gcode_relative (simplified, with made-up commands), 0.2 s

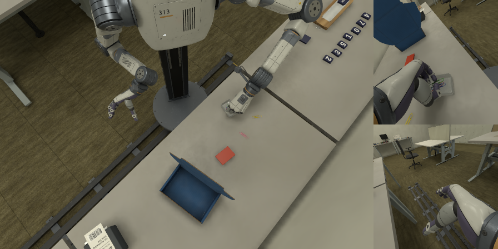R 290 -317 115, 64 -27 -72, -39 -92 0, 96, tips 15 -12 123, 21 106 124, 4 106 125, -13 107 122, -28 104 102. L 345 187 28, -13 -12 -98, -61 79 -2, 0, tips 18 -35 106, 19 -55 108, 7 -44 69, -10 -41 61, -22 -40 55. Base. Camera 712 -118 1013, -33 7 -94, 26 96 -2

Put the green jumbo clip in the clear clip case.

T2 G91 G1 X-0.1 Y0.2 Z-5.0
T2 M100 (thumb) -1.0 0.9 0.6
T2 M100 (index) 0.2 -0.4 1.1
